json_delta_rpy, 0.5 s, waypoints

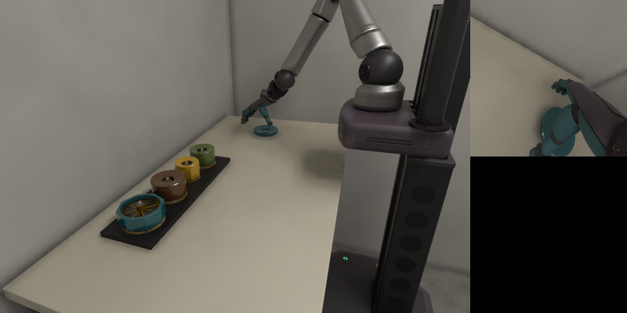R 498 -177 55, 3 0 -100, 96 -28 3, 96, tips 15 -23 117, 21 117 117, 4 117 119, -12 118 115, -27 112 97. Base. Camera 111 988 490, 35 -83 -42, -93 -37 -5

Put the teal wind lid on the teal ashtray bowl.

{"arm": {"position": {"x": -19.9, "y": -62.3, "z": -17.8}, "rotation": {"roll": -0.2, "pitch": 0.1, "yaw": -3.8}, "thumb": {"thumb_x": -0.8, "thumb_y": -0.4, "thumb_z": -0.1}, "index": {"index_x": -0.1, "index_y": -0.3, "index_z": 0.6}, "middle": {"middle_x": 0.1, "middle_y": 0.0, "middle_z": -0.1}, "ring": {"ring_x": 0.1, "ring_y": -0.4, "ring_z": 0.4}, "little": {"little_x": -0.7, "little_y": 2.7, "little_z": -2.6}}, "base": {"forward": -0.4, "left": 0.6, "turn_left": 0.0}}
